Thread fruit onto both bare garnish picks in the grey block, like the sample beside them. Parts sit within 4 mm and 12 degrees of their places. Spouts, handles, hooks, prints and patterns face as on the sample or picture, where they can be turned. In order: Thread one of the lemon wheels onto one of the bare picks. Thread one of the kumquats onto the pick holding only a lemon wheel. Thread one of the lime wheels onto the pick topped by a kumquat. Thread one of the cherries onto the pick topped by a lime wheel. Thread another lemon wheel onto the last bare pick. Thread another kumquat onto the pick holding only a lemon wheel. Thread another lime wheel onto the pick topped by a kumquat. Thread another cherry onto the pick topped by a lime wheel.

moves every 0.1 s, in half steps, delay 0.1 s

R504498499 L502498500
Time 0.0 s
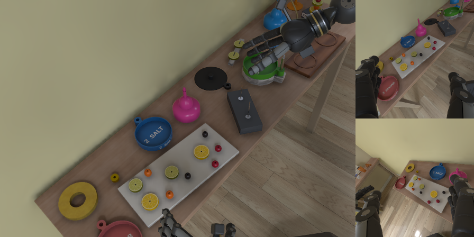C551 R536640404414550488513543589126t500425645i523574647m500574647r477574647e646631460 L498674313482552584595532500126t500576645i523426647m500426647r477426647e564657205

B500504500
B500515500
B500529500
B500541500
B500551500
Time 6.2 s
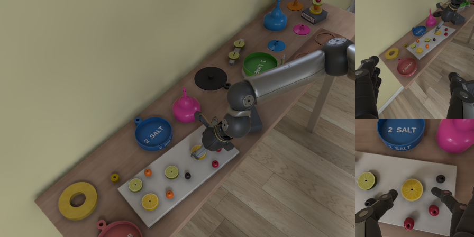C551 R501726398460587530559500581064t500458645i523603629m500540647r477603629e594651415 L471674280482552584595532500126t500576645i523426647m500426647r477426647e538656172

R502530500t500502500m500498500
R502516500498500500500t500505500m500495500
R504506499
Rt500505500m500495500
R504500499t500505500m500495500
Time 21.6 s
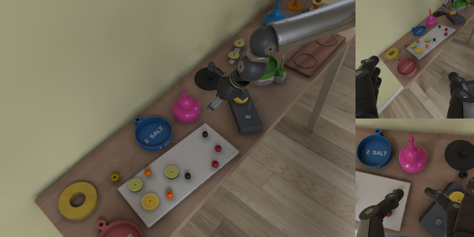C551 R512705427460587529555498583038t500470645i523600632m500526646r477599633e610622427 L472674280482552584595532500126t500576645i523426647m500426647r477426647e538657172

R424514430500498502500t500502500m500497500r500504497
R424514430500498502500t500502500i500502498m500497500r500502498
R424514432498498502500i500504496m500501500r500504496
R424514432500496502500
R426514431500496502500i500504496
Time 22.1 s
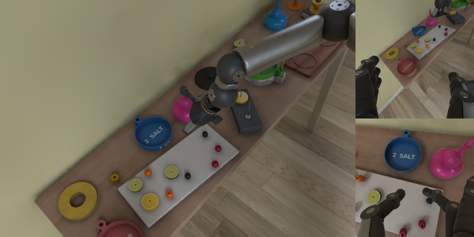C551 R490710408458587527553499585032t500473645i523597634m500523646r477600631e586626418 L471674280482552584595532500126t500576645i523426647m500426647r477426647e538657172

R426514431
R426514433500498502500
R428514433
R430520435500498502500
R437524442500496502500i500504497
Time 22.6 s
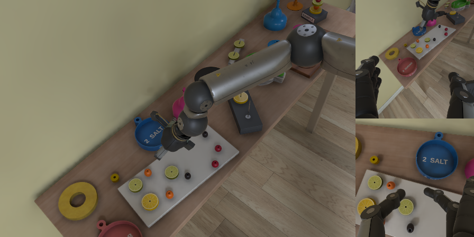C551 R469714389457586527551499586034t500473645i523597634m500525646r477602629e565630401 L471674280482552584595532500126t500576645i523426647m500426647r477426647e538657172

R458526461
R481528480
R495518497i500504496
hold
Ri500504497
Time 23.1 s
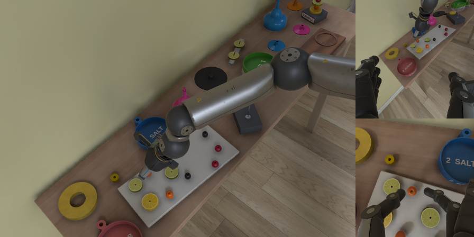C551 R458721380456586526549499587034t500473645i523600632m500525646r477602629e556635389 L471674280482552584595532500126t500576645i523426647m500426647r477426647e538657172

R504498499500500502500i500503498
Ri500503497
hold
Ri500502498
hold
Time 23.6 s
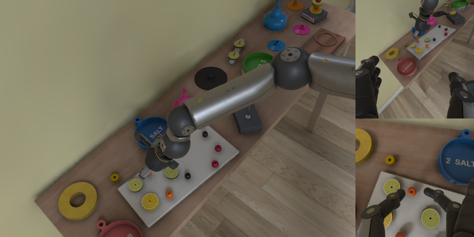C551 R458721380455586526549499587034t500473645i523600631m500525646r477602629e556635390 L471674280482552584595532500126t500576645i523426647m500426647r477426647e538657172

hold
R504496501
hold
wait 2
R502500500500492500500
R500500498500480500500
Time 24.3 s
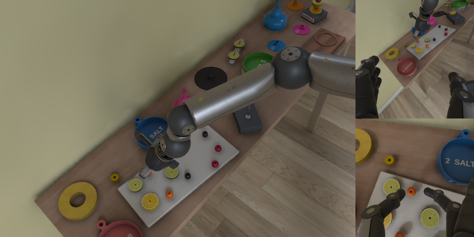C551 R459721380456586526549499587034t500473645i523601631m500525646r477602629e557635390 L471674280482552584595532500126t500576645i523426647m500426647r477426647e538657172

R498500498500472500500
R498504498498470500500
R498518498498474500500
R500532498500482502500
R502536500
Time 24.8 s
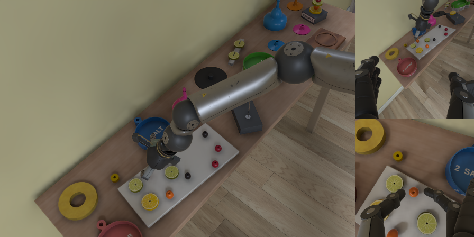C551 R457723379451586515529500596034t500473645i523601631m500525646r477602629e559634393 L472674280482552584595532500126t500576645i523426647m500426647r477426647e538657172

R502530500500498500500t500501500i500502498m500499500
R504518499t500504500m500496500
R504506499
Rt500504500i500502498m500496500
Rt500504500m500496500
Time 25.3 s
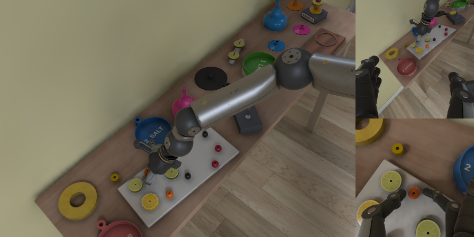C551 R457730379450586513525500597029t500475645i523601631m500522646r477602629e559638392 L471674280482552584595532500126t500576645i523426647m500426647r477426647e538657172

R502498500t500504500m500496500
Rt500504500m500496500
Rt500504500m500496500
Rt500499500m500500501
R504496501t500502500i500501499m500496499r500498502
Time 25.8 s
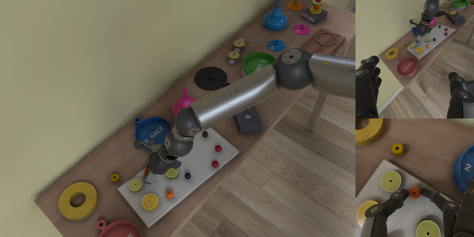C551 R457730379450586513525500597020t500480645i523600632m500518647r477602629e559638392 L471674280482552584595532500126t500576645i523426647m500426647r477426647e538657172

R506482503i500499500r500496503
R509466507t500503499i500499501m500495498r500495504
R528460526500504500500t500503499i500499500r500495504
R553464551500508500500i500501499
R568466567498510500500t500503499r500497503
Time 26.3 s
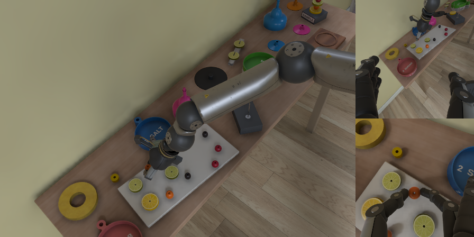C551 R459725382451586514526499597019t500480645i523597634m500517646r477598633e561634396 L471674280483552584595532500126t500576645i523426647m500426647r477426647e538657172

R573470575498512500500i500496503r500497503
R573470575500512500500
R575470574500512500500
R573472573500512500500r500501499
R575472576500512500500
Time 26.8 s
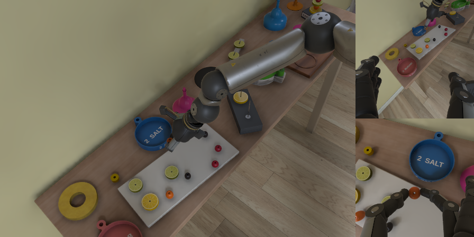C551 R478717401452586519536500593019t500480645i523594636m500517646r477594636e579628414 L472674280482552584595532500126t500576645i523426647m500426647r477426647e538657172

R575472576500512500500
R575472574500512500500r500499500
R573472575500512500500
R573472575500512498500r500498501
R573472575500512498500
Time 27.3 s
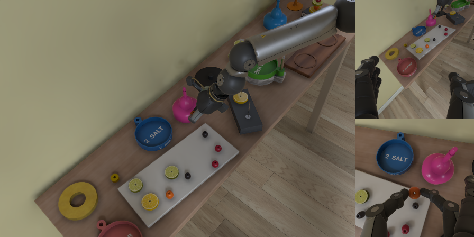C551 R498709422454585524547500588019t500480645i523593637m500517646r477594636e600623424 L472674280482552584595532500126t500576645i523426647m500426647r477426647e538657172

R573470575500512500500
R575472574500512500500
R575470576500512500500
R573472575500512500500
R568474567500510500500
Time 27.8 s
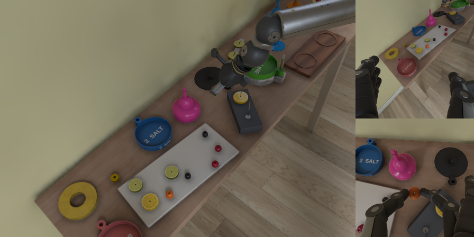C551 R518702443458586529557500582019t500480645i523593637m500517646r477593636e621619428 L472674280483552584595532500126t500576645i523426647m500426647r477426647e538657172

R554480553500508500500
R535486536500506500500
R516492516
hold
hold
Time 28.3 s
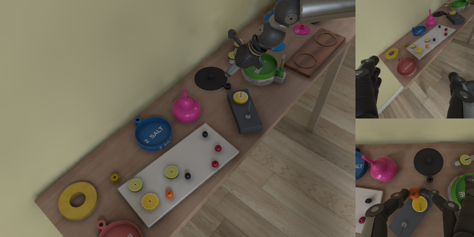C551 R530697456459586532562500578019t500480645i523593637m500517646r477593636e632618428 L472674280482552584595532500126t500576645i523426647m500426647r477426647e538657172

hold
hold
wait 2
R502500498
hold
hold
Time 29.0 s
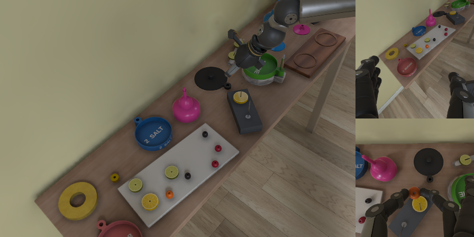C551 R530697456460586532562500578019t500480645i523593637m500517646r477593636e632618428 L472674280482552584595532500126t500576645i523426647m500426647r477426647e538657172

hold
R511500494
R523502489
R536506483
R544508480
R540508482
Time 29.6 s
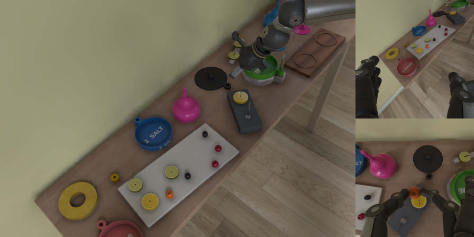C551 R534698454460586532562500579019t500480645i523593637m500517646r477593636e636618428 L472674280482552584595532500126t500576645i523426647m500426647r477426647e538657172

R529506488
R513510494
R504516497e496496501
R502518498e496500503
R502520500
